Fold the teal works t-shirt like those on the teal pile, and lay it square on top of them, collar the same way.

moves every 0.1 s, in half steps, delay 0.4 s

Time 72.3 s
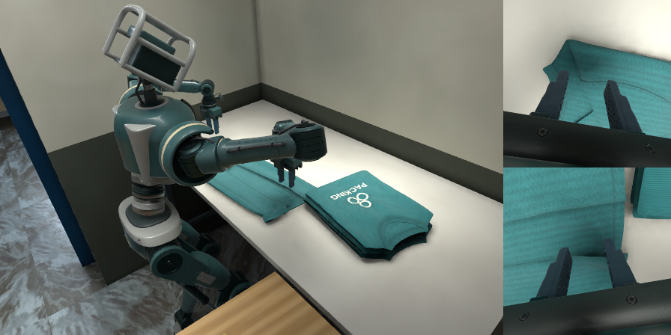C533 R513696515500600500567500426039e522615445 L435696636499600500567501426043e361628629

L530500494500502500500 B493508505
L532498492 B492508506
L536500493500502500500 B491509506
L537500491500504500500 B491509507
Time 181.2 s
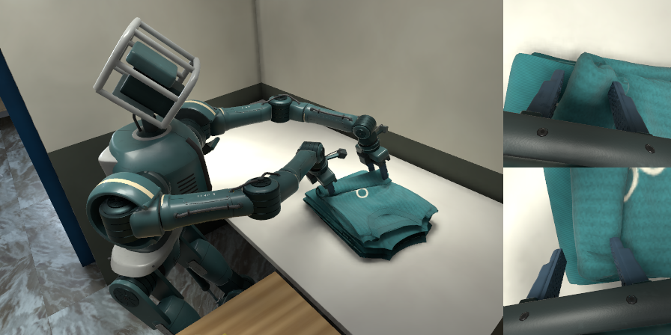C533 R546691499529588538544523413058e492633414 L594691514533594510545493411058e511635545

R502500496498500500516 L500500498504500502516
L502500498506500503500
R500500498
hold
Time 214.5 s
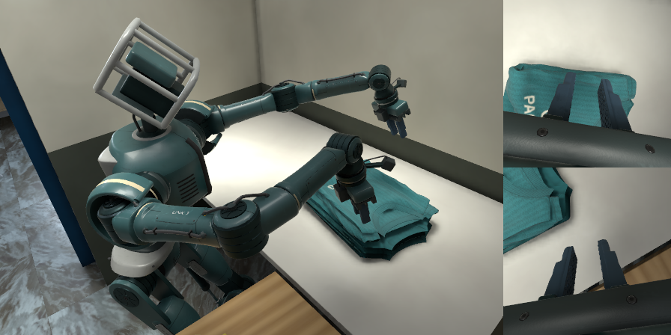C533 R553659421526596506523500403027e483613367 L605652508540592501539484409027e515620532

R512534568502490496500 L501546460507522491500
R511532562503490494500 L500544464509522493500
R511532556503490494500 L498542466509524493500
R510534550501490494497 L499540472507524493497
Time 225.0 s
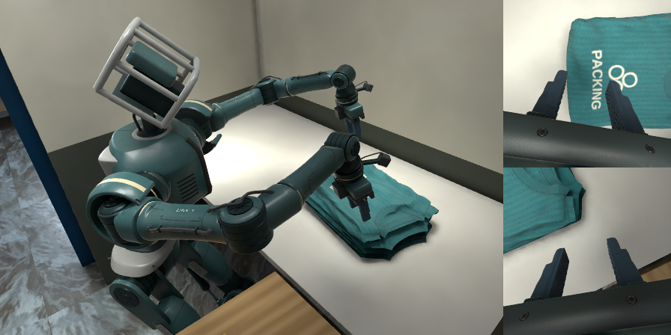C533 R553660424526596507528499404050e485614371 L570653523523597504523498403050e501624561

L502502500500500502500
R500502500 L502502500
R497502506500500500495 L502502500500500500497
R496506536504498500500 L514510498500498498500
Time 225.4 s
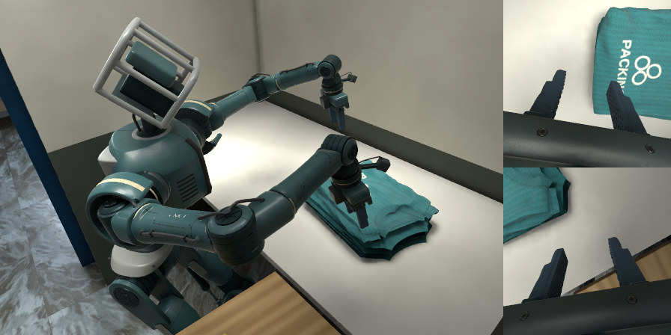C533 R550657416526596506526499403050e481613363 L560649534518598505528500404050e493624570

R494510568508496499495 L529520495502496496495
R492514582510494499500 L535526496502496496500
R490514583512494497494 L535526496502496496497
R488514581512496497500 L533524494500496496500
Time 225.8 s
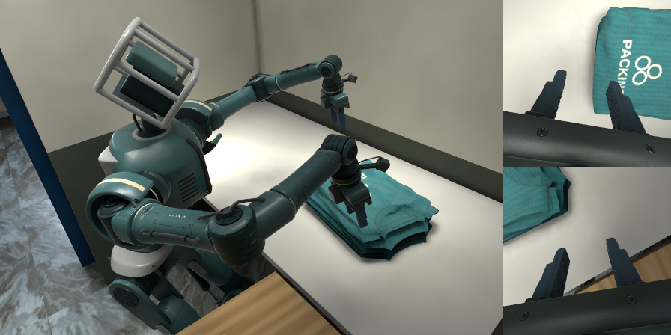C533 R550658417525597507526500403045e481613363 L561650534518598505529499404047e493624570

R490514579510496497496 L533524494501496494496
R491514577510494499500 L533524496503496494500
R489514577512494499495 L531524498502496496500
R489516575512494497500 L529524495502496496500
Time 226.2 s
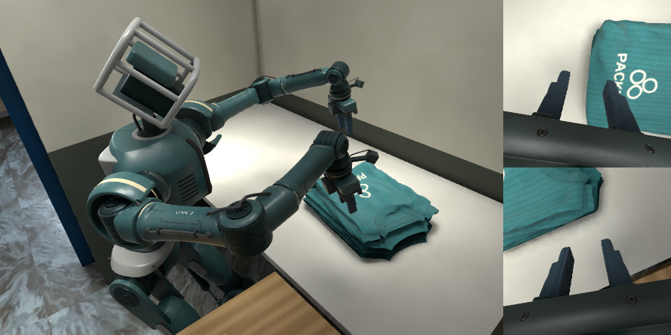C533 R548660435526595515530507405035e485615369 L568655533520598507532500405041e496625567

R491514573510494497495 L527522495503496494494
R491514571510494497500 L525522497
R489516571512494499500 L525524497501498494497e509500489
R489516573512496499500 L525524497501496494500
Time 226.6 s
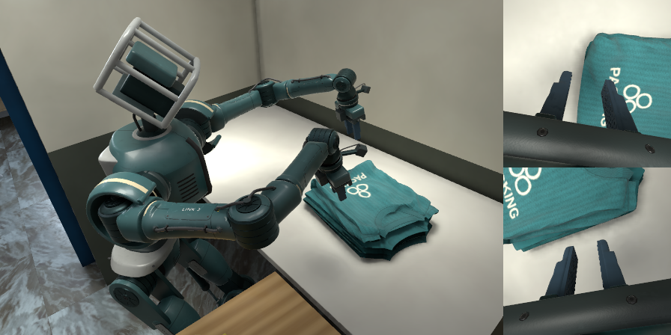C533 R546664452526593524533514407026e488618377 L575661532522597509535500406037e499627563

R489516575512498501497 L523520497501496494497
R486516579512498501500 L521522496502496496500
R486516581514498502500 L518522498502496496497
R486518581514498504500 L516522498502496496500
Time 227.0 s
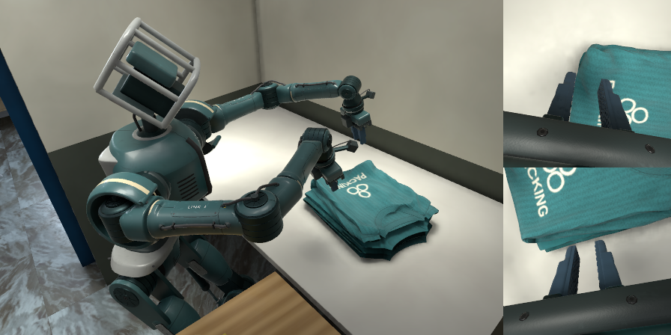C533 R544667467526591532537521410021e491622384 L581666531526596511537500407028e502628560

R486518581514498504500 L514522498500496496497
R487518577512498501500 L512522497501496494500
R489518569512498501497 L510520499503496494497
R491518559514498502500 L510520499502496496500
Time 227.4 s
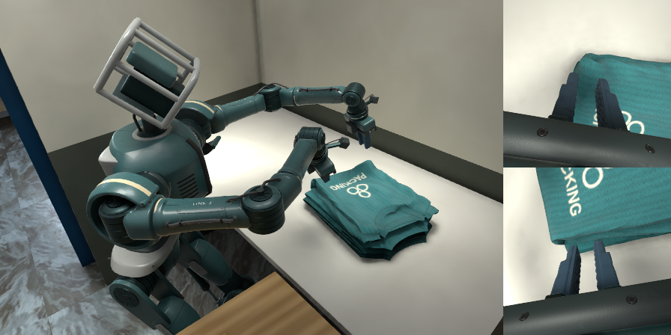C533 R541671485524588541538530413018e492626395 L585670531528595513540500408022e503630558

R492518549514498502500 L508522499500496496497
R494518535512498501500 L504522499500496496500
R495518524512498501500 L502520498502498496500
R499518510 L502520500
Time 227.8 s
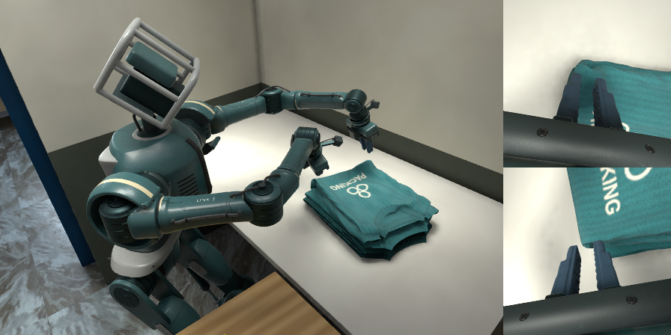C533 R538675501522584549539539416015e493630406 L588675530531594515543500410016e504632557

R500518502 L500520498500500498500
R500518500 L500520500
R500518500 L500520502
R500520498 L500520500
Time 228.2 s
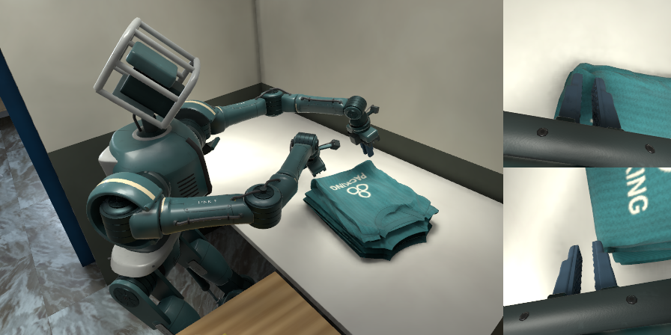C533 R537679508520580556539546420015e492636410 L589679530533593516545500411013e504633556

R500520498 L500520500
R500520500 L498518500
R500518500 L498518500
R500518500 L500518500
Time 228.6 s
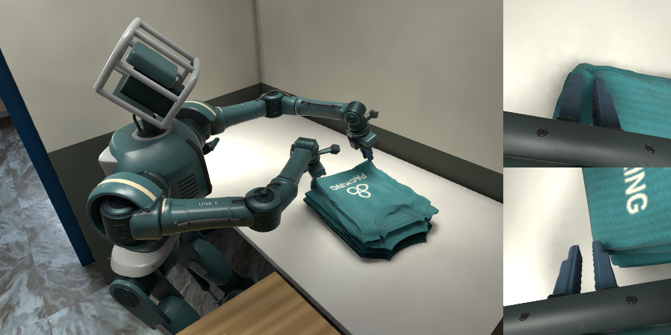C533 R537683508520580557539547421015e492638410 L589684530534593517545500411013e504635556

R500518500 L500518500
R500520500 L500518500
R500518500 L500518500
R500512500
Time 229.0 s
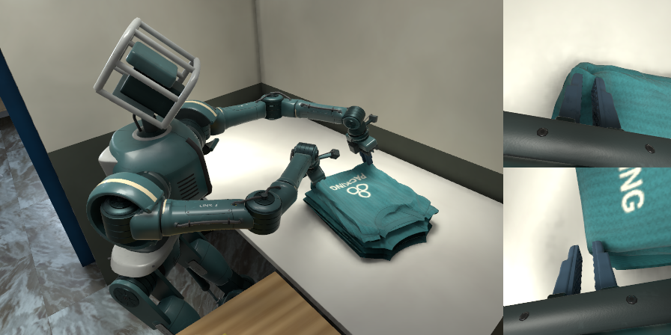C533 R537687508520580557539547421015e492640410 L589688530534593517545500411013e504637557

R500504500
L500500500
hold
hold
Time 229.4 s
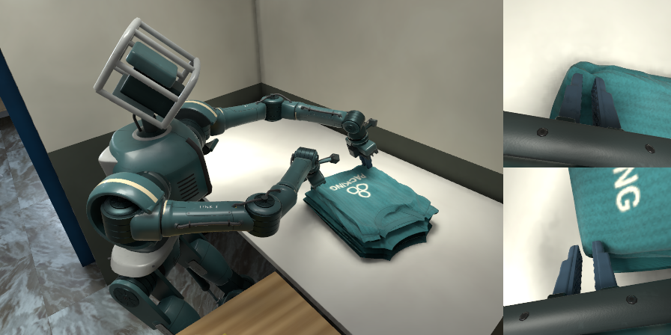C533 R537691508520580557539547421015e491642410 L589692530533593517545500411013e504639556

R500504500 L500504500
R500508500 L500508500
R500510500 L500510500
R500510500 L500510500
R500510500 L500510500
R500508500 L500510500
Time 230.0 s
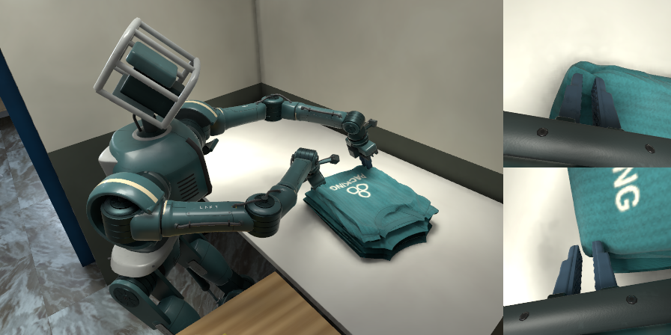C533 R537692508520580557539547421015e491643410 L589692530534593517545500411013e504639556

R500508500 L500510500e502498498
R500510500 L500510500e502498498
R500510500 L500510500e502500498
R502510500 L500514500
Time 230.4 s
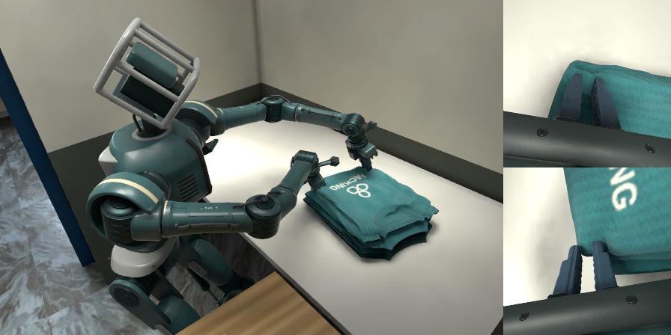C533 R537694508520580557539547421015e491644410 L589694530534593517545500411013e504640556

R502498500 L500500500
hold
hold
hold
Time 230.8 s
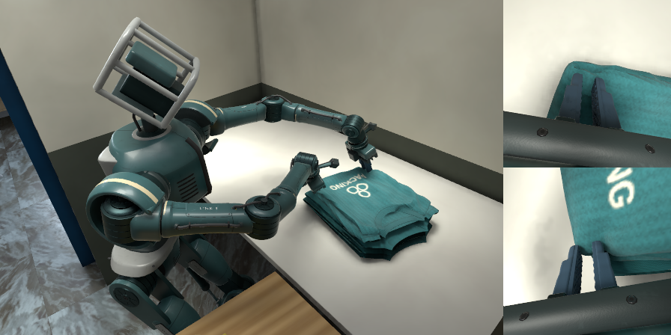C533 R537695508520580557540546421014e491645411 L589695530534593517545500411013e504639556

hold
hold
hold
hold
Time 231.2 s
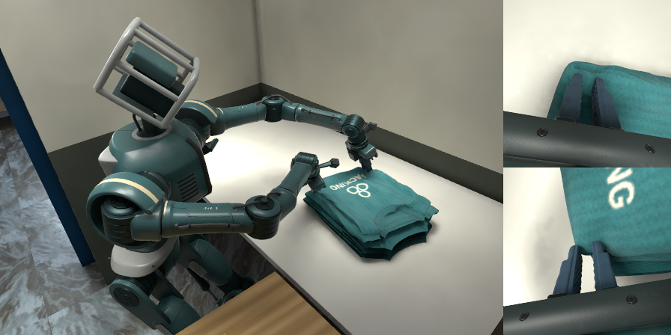C533 R537695508520580557539546421015e491645411 L589695530534593517545500411013e504639556

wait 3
R500496500 L500496500
R500490500502500500500 L500490500
R500484500 L500486500
R500484500 L500484500
R500482500 L500482500
R500482500 L500480500
R500480500 L500480500
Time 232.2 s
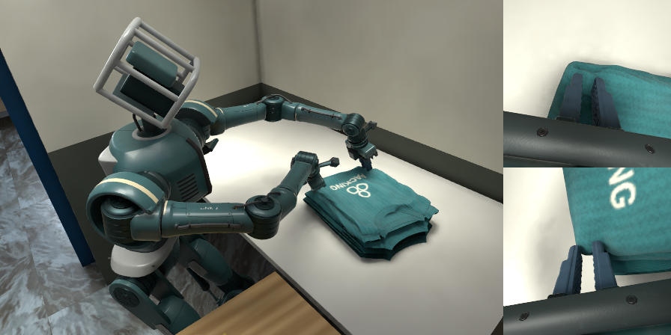C533 R537694508520579557539547421015e491644410 L589694530534593517545500411013e504639556

R500480500 L502480500
R500480500 L502478500
R500480500 L500478500
R500478500500498500500 L500478498
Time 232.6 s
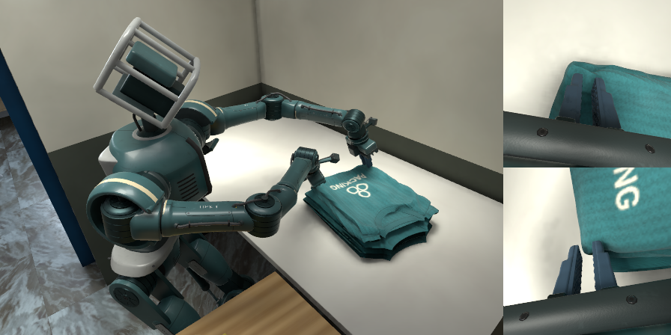C533 R537690508520579558539547421015e491642410 L589690530533593517545500411013e504638556

R500476500500498500507 L500478500502500502508
R501474494494502499500 L494476503
R500472484488504501509 L487474508498502504516
R499468472486504500500 L476472515498504504500
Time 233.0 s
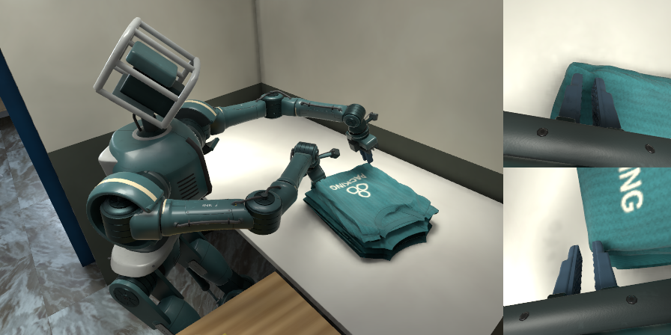C533 R537685508520579558539547421015e492640410 L589685530534593517545500411013e504636557

R501466460486504498508 L467472520498504504508
R501462446486504498500 L457470525
R500460437486502500508 L452468530500502504508
R503460430486504500500 L446468532497504506500
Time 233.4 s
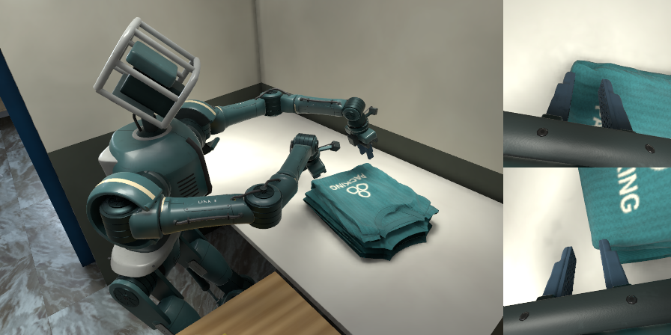C533 R537679506521582553539543418029e492635410 L587680531532594516544500410029e504634557

R503462424486504498508 L444468533497504506508
R504462420486504498500 L442468533
R504462418486504500509 L442466533500502504508
R504466418486504500500 L446468530497504506500
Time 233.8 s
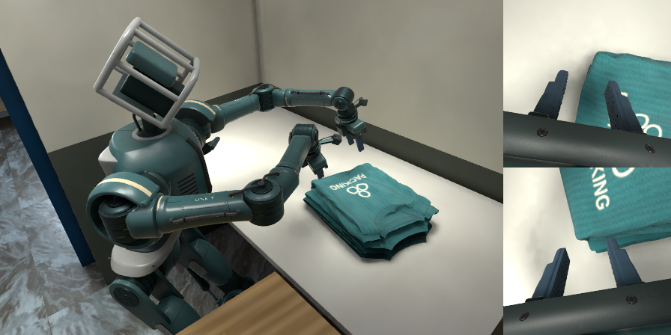C533 R537671493523587544537534413045e493627403 L577673537530594514542500409045e497632565

R506470418486502500508 L450470526497504506509
R508476422486502498500 L457472521
R509480425486504498506 L464472518500502504506
R509486429488504501500 L470474512500502504500
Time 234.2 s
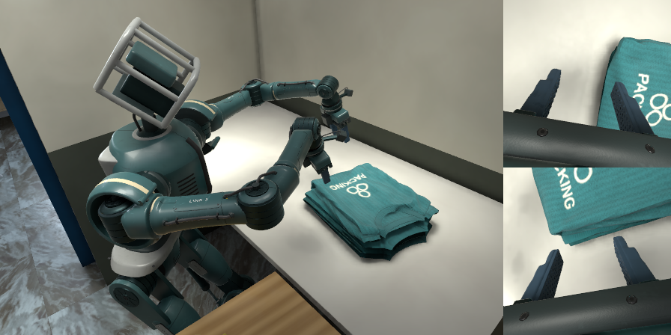C533 R538662476525591534534524409062e492620392 L565666544528595512540500408061e487630574

R511488431490504503506 L477476509501500504506
R510490433492506503500 L479478507504500502500
R512490433494506501505 L479476507504500502505
R512490433494504501500 L479476507504500502500
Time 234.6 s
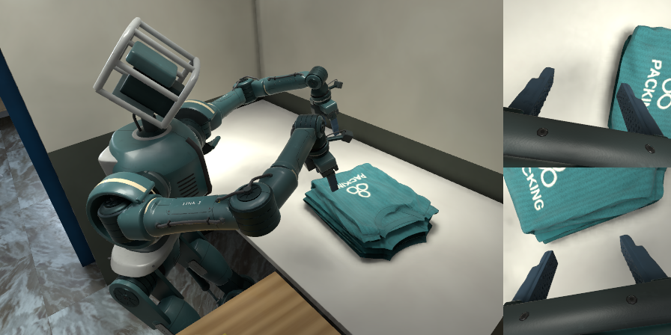C533 R540657459526593524532515406076e489615382 L556659549526596511537500407076e480629579

R514490431492504503506 L481478508504500502506
R515490429492504503500 L481480506504500502500
R517492430494504501506 L483480504504500502506
R517494428494504501500 L486480502
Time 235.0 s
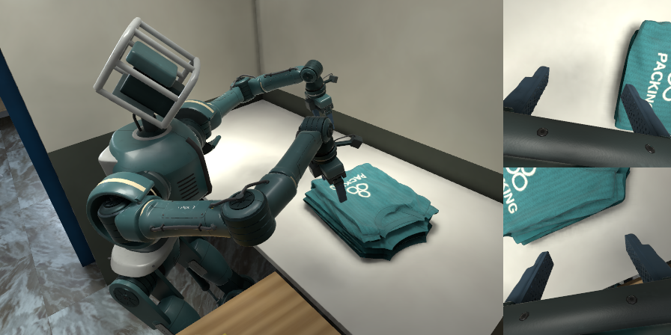C533 R542655444526595518529510405087e486613374 L551654550524596513537503407087e478628580

R519496428492506501506 L488480501502500502506e500490498
R519498428492506503500 L490482501504500502500e502490498
R516498433494504503500 L492484499504500502500e504492497
R511498459496502501500 L496490498
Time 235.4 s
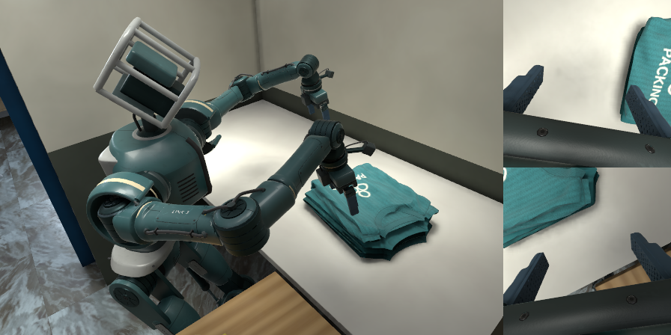C533 R544653431525596513526506404099e483612367 L547650552522596515537506407099e477627581

R504498486 L498496500
hold
hold
hold
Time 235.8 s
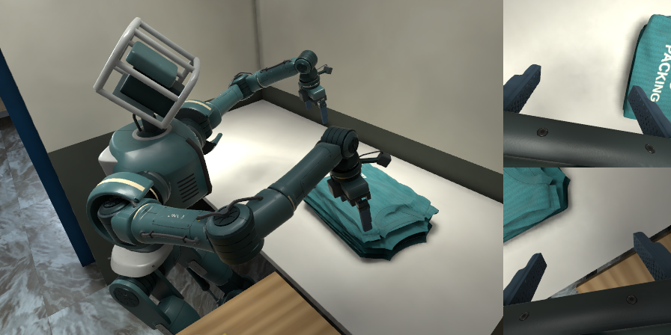C533 R548652414523597507522502403105e480612362 L545646551521596517537509407105e477625581

hold
hold
hold
hold
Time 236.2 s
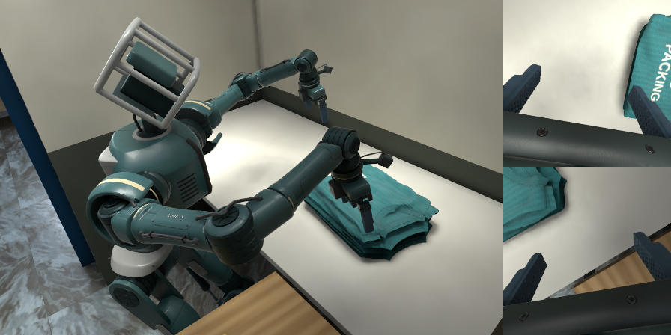C533 R548652413523597506522501402105e480612362 L544646551521596517537509407105e477625581

hold
hold
hold
hold
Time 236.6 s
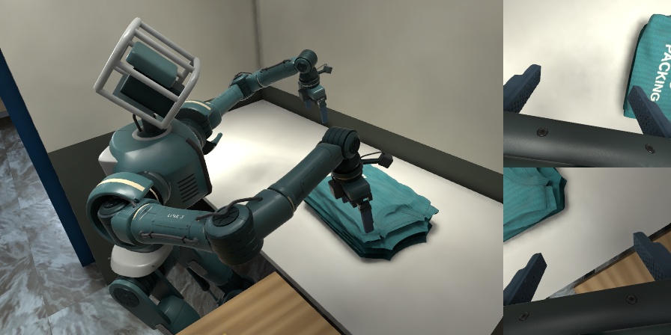C533 R548652414523597506522501402105e480612362 L544646551521596517537509407105e477625581

hold
hold
hold
hold
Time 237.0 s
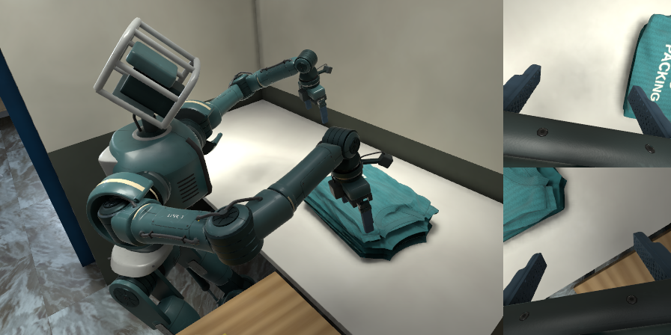C533 R548652414523597506522501402105e480612362 L544646551521596517537509407105e477625581

done
